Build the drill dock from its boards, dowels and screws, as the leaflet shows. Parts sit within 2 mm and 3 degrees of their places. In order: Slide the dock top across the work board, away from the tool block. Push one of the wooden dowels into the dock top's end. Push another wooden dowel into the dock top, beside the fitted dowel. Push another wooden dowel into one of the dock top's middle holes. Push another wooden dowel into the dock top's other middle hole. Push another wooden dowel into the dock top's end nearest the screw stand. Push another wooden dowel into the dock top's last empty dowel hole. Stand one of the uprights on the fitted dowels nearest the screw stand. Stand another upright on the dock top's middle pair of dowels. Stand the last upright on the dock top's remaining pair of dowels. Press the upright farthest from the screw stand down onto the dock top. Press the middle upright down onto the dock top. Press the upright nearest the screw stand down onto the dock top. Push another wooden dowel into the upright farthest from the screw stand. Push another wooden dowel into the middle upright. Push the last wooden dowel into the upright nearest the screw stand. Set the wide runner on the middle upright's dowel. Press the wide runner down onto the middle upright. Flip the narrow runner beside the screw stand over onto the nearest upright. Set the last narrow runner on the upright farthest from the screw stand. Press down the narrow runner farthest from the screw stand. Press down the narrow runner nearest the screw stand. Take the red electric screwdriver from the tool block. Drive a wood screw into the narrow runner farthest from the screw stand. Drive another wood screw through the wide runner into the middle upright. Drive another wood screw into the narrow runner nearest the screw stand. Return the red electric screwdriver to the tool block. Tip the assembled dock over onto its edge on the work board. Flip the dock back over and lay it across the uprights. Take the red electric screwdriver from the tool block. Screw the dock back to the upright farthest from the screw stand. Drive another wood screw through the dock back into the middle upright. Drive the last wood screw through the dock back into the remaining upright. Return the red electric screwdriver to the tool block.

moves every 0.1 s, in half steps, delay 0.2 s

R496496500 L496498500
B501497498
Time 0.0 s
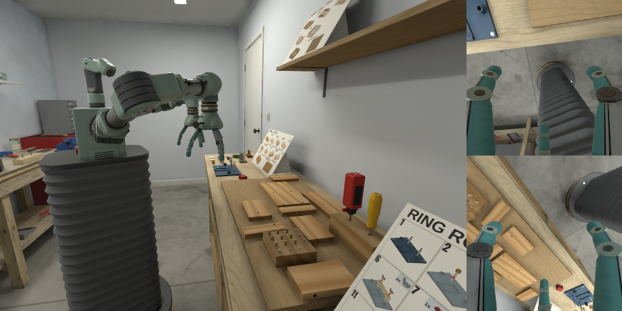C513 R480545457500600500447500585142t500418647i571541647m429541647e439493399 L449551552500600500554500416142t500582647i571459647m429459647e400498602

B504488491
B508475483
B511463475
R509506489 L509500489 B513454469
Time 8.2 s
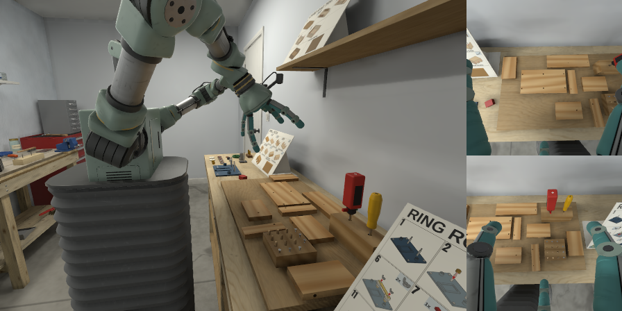C513 R533520417561579509474531409142t500418647i571541647m429541647e474459346 L536520505561579509551469420142t500609627i595445629m404445629e466488560

L525580520455428511500t500494505i495503503m504502502
L528596522447416514500t500490506i488507508m512507508
L530602524447410514500t500497502i498501501m502501501
L528598524449412514500t500491505i487508507m513507507
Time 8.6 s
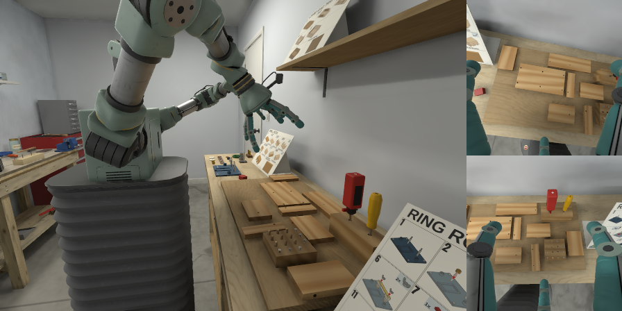C513 R533520416561579509474531409142t500418647i571541647m429541647e474459346 L538527507556582510569461438142t500603632i589449633m411449633e469494560

L526594522453414513500t500502499i504498497m496498497
L524588522457416513500t500503499
L523586520461420511500
L523582520467422512500i503498498m497498498
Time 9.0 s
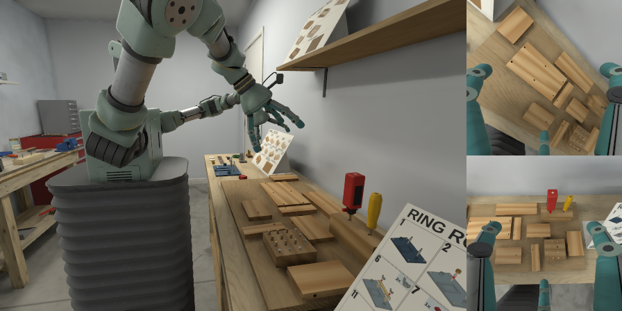C513 R534520417561579509474531409142t500418647i571541647m429541647e474459346 L543544511543590509590458491142t500595637i579454639m421454639e474506559

L523578520471426512500
L523576518473424514500
L523578520475422514500
L525584520477418514500
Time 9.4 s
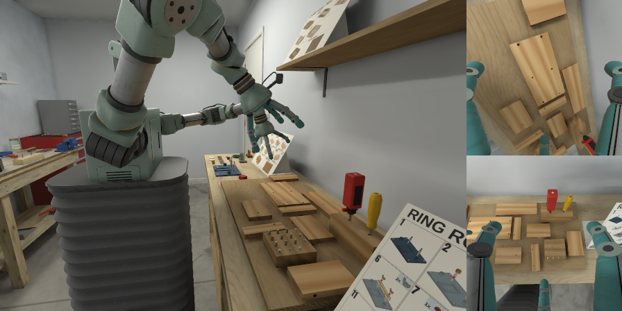C513 R533520417561579509474531409142t500418647i571541647m429541647e473459346 L547558514532594508586467538142t500600635i586450635m413450635e478517557

L526588522477412514500
L528594522479406516500
L528598524481402519500
L530602524483398519500
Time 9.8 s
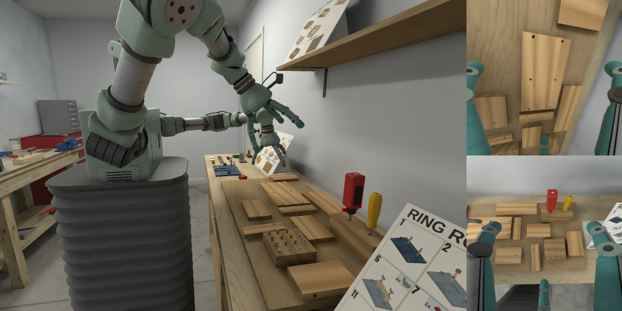C513 R533520417561579509474531409142t500418647i571541647m429541647e473459346 L551571517521598506562482576142t500600635i586450635m413450635e481526554

L528602526483398519500
L524586522487412517500
L517564517491434513500
L507536509495460508500
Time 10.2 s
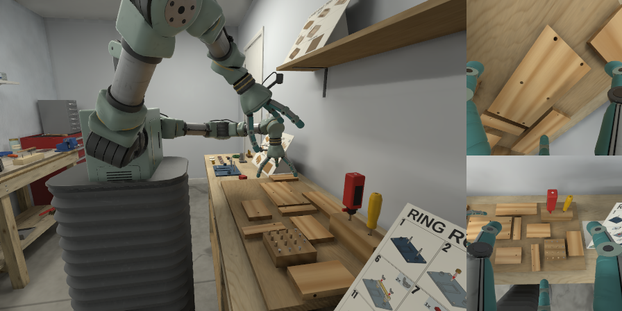C513 R533520417561579509474531409142t500418647i571541647m429541647e473459346 L556588521507600503513496599142t500600635i586450635m413450635e486535546

L502516504
hold
hold
hold
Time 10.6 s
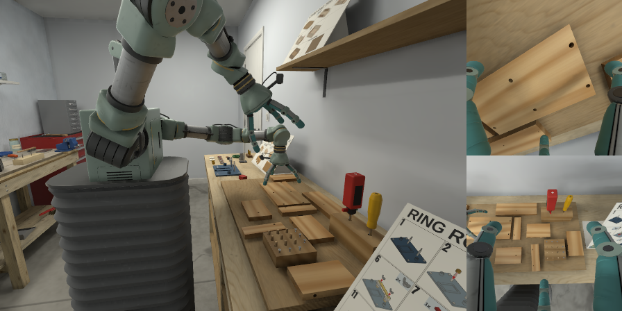C513 R533520416561579509474531409142t500418647i571541647m429541647e473459346 L558597523500600500483500599142t500600635i586450635m413450635e489540540

hold
L498518498
L498540496500502500500
L498554496
L498552498e505522482
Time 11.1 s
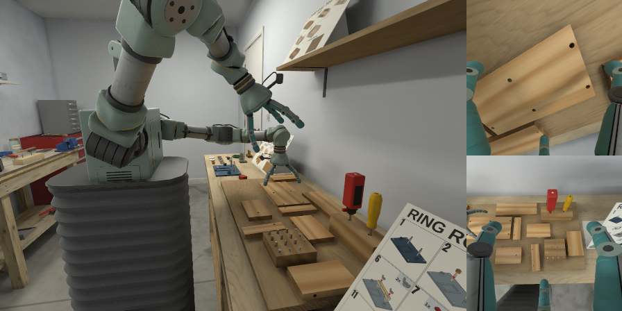C513 R533520417561579509474531409142t500418647i571541647m429541647e473459346 L558597523500600500483500598142t500600635i586450635m413450635e489540540

L498544500e503512486
L498538500
L498524500
hold
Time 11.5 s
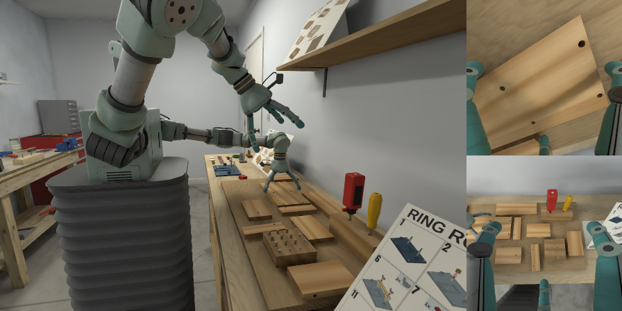C513 R533520416561579509474531409142t500418647i571541647m429541647e473459346 L558606523500600500484500599142t500600635i586450635m413450635e489544538

hold
hold
hold
hold
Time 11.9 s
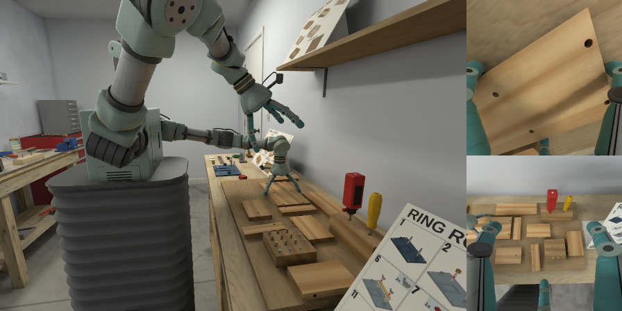C513 R533520416561579509474531409142t500418647i571541647m429541647e473459346 L558609523500600500483500599142t500600635i586450635m413450635e489545537

hold
L496496500
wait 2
L496496500t500495504i496502503m504502503
Lt500494505i496503504m504502504
Lt500494505i496502504m504502504
Lt500499500i501500500m504502504
Lt500494502i494503503m506503503
Lt500489505i488507507m512507506
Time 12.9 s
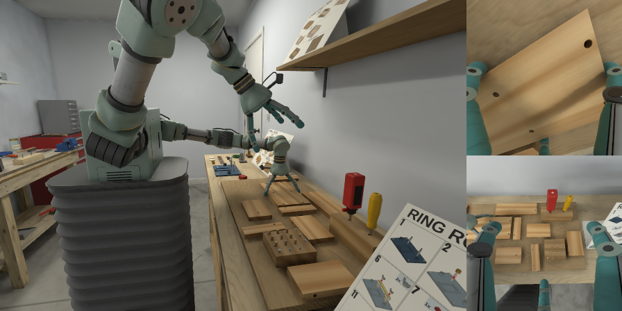C513 R533520417561579509474531409142t500418647i571541647m429541647e473459346 L558609523500600500483500599142t500597638i584451637m416451637e489545537

L492498497t500485507i482510509m517510508
L476496498500496500500
L454496499500490500500m516507507
L432498503500484500500t500491504i484506507m517506507
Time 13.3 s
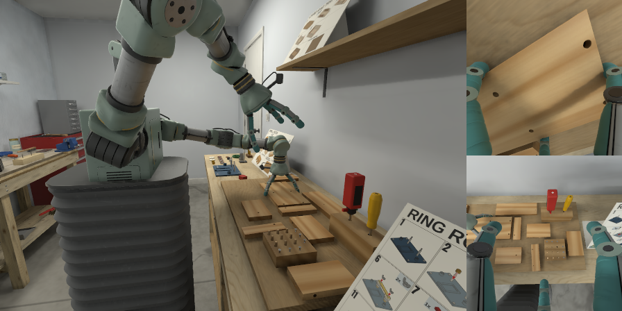C513 R533520417561579509474531409142t500418647i571541647m429541647e473459346 L558609523500600500483500599142t500593639i583453638m418454639e489545537

L419498508500480500500i484505507m519506508
L421500516500476500500
L430500525500476500500
L439500540498478500500i483505507m519506508
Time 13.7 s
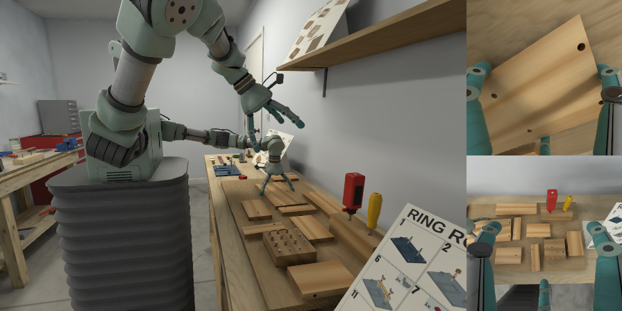C513 R534520416561579509474531409142t500418647i571541647m429541647e473459346 L550609523500600500477500597142t500589642i581455639m418455639e483547546

L444500554498482500500
L447500564500486500500t500495502i482505507m519506508
L449500566500488500500i482504507
L451500563m519505508
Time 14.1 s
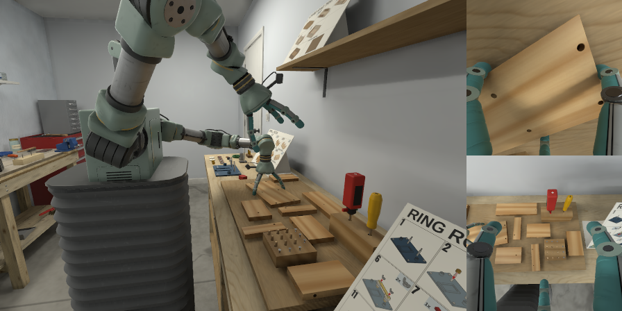C513 R533520416561579509474531409142t500418647i571541647m429541647e473459346 L540609528501600500465500594142t500588642i581454639m418454639e475548556

L454500559t500496502
L452500549500508500500
L451500541500520500500t500497501m520505508
L450500530500534500500i481505507
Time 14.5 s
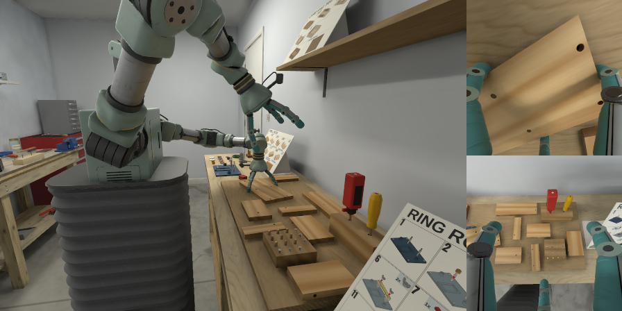C513 R533520417561579509474531409142t500418647i571541647m429541647e473459346 L533609538501600500460500592142t500588642i581454639m418454639e467548564

L450500520498542500500m521505508
L461500513500534500500
Lt500498501i482505507
L488500501m522504508
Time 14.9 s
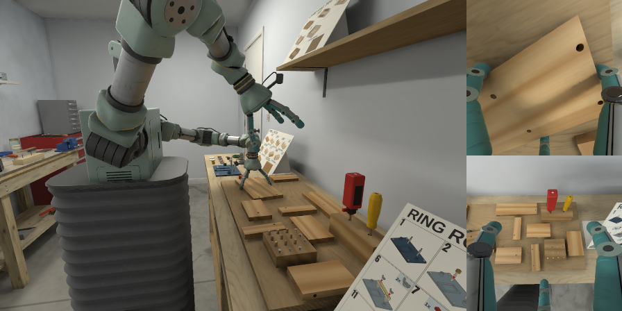C513 R533520417561579509474531409142t500418647i571541647m429541647e474459346 L526609544501600500473500596142t500588642i581453639m418454639e460547570

Li481505507
hold
Lt499499500m523504508
Li487504506m515505507
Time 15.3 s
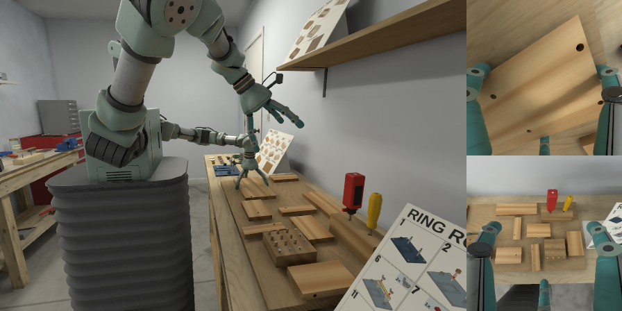C513 R533520417561579509474531409142t500418647i571541647m429541647e474459346 L523609545501600500482500598142t500588642i581453639m418454639e457547572

Lt500499500i496501502m504501502
Lt500501500i501499500m499499500
Lt500502498i502499498m499498498
Lt500504498i503498498m498498498
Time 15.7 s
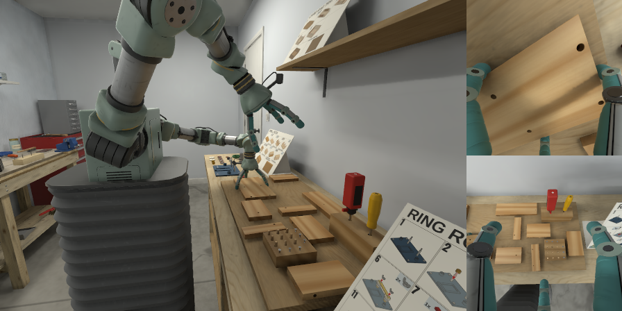C513 R533520417561579509474531409142t500418647i571541647m429541647e474459346 L523609545501600500482500598142t500588641i581453638m417454638e457547572

L498498498500502500500t500505497i504498498m498498498
Li503498498m498498498
Li499500500
Lt500503498i499501500
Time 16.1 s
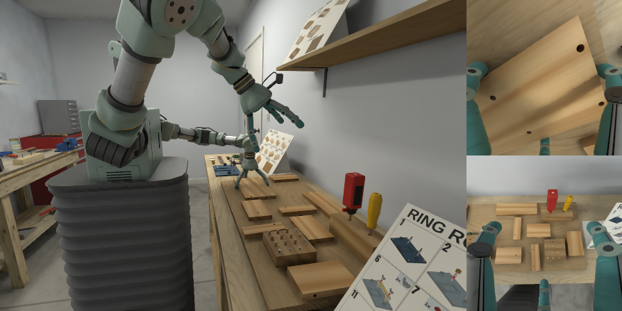C513 R533520417561579509474531409142t500418647i571541647m429541647e474459346 L523609545501600500482500598142t500592639i585451636m414452636e457547572

Lt500504497i501500499
L500492500t500505497i502499499m500499500
L498472500t500504498i502499499
L498452500
